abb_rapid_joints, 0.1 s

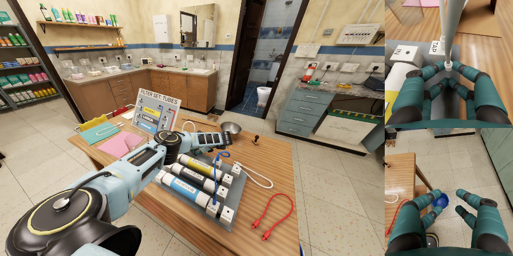R joints 47 62 -10 111 62 -96 114, 538 -380 311, 67 -1 -74, -1 -100 0, 26, tips 18 -21 131, 19 21 131, -19 21 131, -19 -20 131. L joints 76 23 -97 47 -132 104 38, 567 387 38, -15 77 -62, 98 19 0, 8, tips 19 11 130, 19 -13 131, -19 -5 130, -19 5 130. Torso joints 651. Base. Head 37 34. Camera 125 52 570, 66 50 -57, 60 -80 0
T_ROB_R: MoveAbsJ [46.9,62.2,-10.0,111.5,62.1,-96.1,113.8], vmax, fine, tool0;
T_ROB_R: g_MoveTo 25.6;
T_ROB_R: Set_thumb [18.3,-21.0,130.6];
T_ROB_R: Set_index [18.6,20.9,130.8];
T_ROB_R: Set_middle [-18.6,20.7,131.2];
T_ROB_R: Set_ring [-18.6,-20.4,131.1];
T_ROB_L: MoveAbsJ [75.7,22.8,-97.1,47.3,-132.2,104.2,37.9], vmax, fine, tool0;
T_ROB_L: g_MoveTo 7.7;
T_ROB_L: Set_thumb [19.0,11.2,129.6];
T_ROB_L: Set_index [18.6,-12.8,130.7];
T_ROB_L: Set_middle [-18.6,-4.8,130.1];
T_ROB_L: Set_ring [-18.6,4.6,130.1];
Set_torso [651.4];
Set_base [0.0,0.0,0.0];
Set_head [36.9,34.4];

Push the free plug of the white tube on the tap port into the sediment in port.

T_ROB_R: MoveAbsJ [46.8,62.3,-10.0,111.5,62.1,-96.1,113.8], vmax, fine, tool0;
T_ROB_R: Set_index [18.6,20.6,130.8];
T_ROB_R: Set_middle [-18.6,20.3,131.1];
T_ROB_R: Set_ring [-18.6,-21.0,131.2];
T_ROB_L: MoveAbsJ [77.4,24.7,-96.9,51.0,-132.0,106.2,37.6], vmax, fine, tool0;
T_ROB_L: g_MoveTo 0.0;
T_ROB_L: Set_thumb [18.8,-11.9,116.2];
T_ROB_L: Set_index [18.6,24.8,104.0];
T_ROB_L: Set_middle [-18.6,30.5,101.5];
T_ROB_L: Set_ring [-18.6,-30.7,101.5];
Set_base [0.1,0.0,0.0];
Set_head [36.8,34.5];
